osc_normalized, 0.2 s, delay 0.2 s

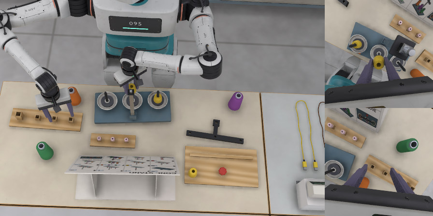R 432 -303 128, 8 3 -100, 33 -94 0, 80. L 304 -12 161, 0 0 -100, 62 -79 0, 37. Base. Camera 1084 93 1677, -42 2 -91, -4 100 4

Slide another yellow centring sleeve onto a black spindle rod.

[0.000, 0.000, 0.000, 0.000, 0.000, 0.000, -0.25, -0.001, -0.001, -0.017, 0.000, 0.000, 0.000, 0.51, 0.000, 0.000, 0.000]
